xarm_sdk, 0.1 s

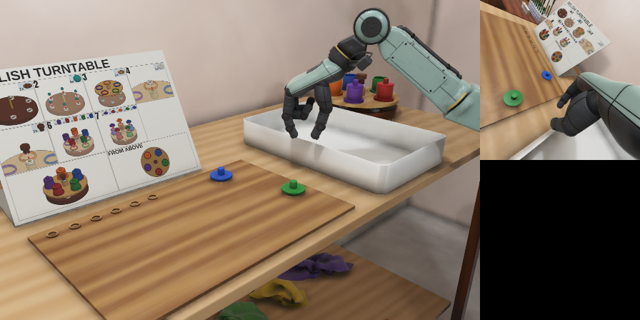R 488 257 906, 1 -1 -100, 83 56 0, 14, tips 19 33 149, 21 79 150, 8 52 90, -13 49 79. Base. Camera -123 1044 1245, 67 -64 -38, -69 -72 -1
arm.set_servo_cartesian([488.0, 256.9, 906.2, 179.9, 0.7, 123.7])
arm.set_gripper_position(102)
arm.move_thumb(18.9, 32.9, 148.7)
arm.move_index(20.6, 79.4, 150.2)
arm.move_middle(8.1, 52.3, 89.7)
arm.move_ring(-13.3, 48.5, 79.4)
base.move(0.0, 0.0, 0.0)

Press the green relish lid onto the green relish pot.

arm.set_servo_cartesian([465.5, 300.8, 892.2, 180.0, 0.2, 128.7])
arm.set_gripper_position(103)
arm.move_thumb(19.1, 32.8, 148.7)
arm.move_index(19.7, 80.0, 150.2)
arm.move_middle(8.1, 52.2, 89.7)
arm.move_ring(-13.2, 48.0, 79.4)
